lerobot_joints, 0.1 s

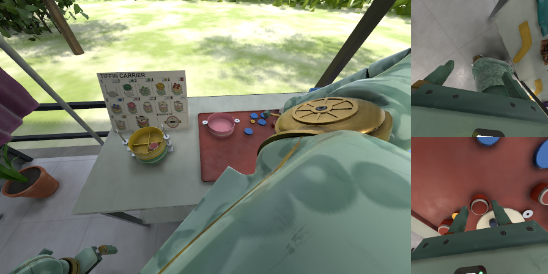R joints 64 117 -114 110 98 -41 -17, 114 -586 844, 1 1 -100, 30 -95 0, 54. L joints 2 5 -8 112 56 -136 61, 343 218 769, 0 0 -100, 0 -100 0, 110. Torso joints 355. Base. Head -50 52. Camera 109 -58 1385, 40 -47 -78, -76 -65 0
{"right_j1.pos": 64.2, "right_j2.pos": 117.0, "right_j3.pos": -113.9, "right_j4.pos": 109.5, "right_j5.pos": 98.1, "right_j6.pos": -41.4, "right_j7.pos": -16.6, "right_grip.pos": 49, "left_j1.pos": 1.6, "left_j2.pos": 5.1, "left_j3.pos": -8.4, "left_j4.pos": 112.1, "left_j5.pos": 55.7, "left_j6.pos": -136.0, "left_j7.pos": 61.2, "left_grip.pos": 100, "t1.pos": 354.8, "forward.pos": 0.0, "left.pos": 0.0, "turn_left.pos": 0.0, "pan.pos": -49.6, "tilt.pos": 51.5}

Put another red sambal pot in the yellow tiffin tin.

{"right_j1.pos": 64.3, "right_j2.pos": 115.7, "right_j3.pos": -115.3, "right_j4.pos": 108.7, "right_j5.pos": 97.0, "right_j6.pos": -39.6, "right_j7.pos": -16.2, "right_grip.pos": 49, "left_j1.pos": 1.6, "left_j2.pos": 5.1, "left_j3.pos": -8.4, "left_j4.pos": 112.1, "left_j5.pos": 55.7, "left_j6.pos": -136.0, "left_j7.pos": 61.2, "left_grip.pos": 100, "t1.pos": 354.8, "forward.pos": 0.0, "left.pos": 0.1, "turn_left.pos": 0.0, "pan.pos": -49.6, "tilt.pos": 51.5}
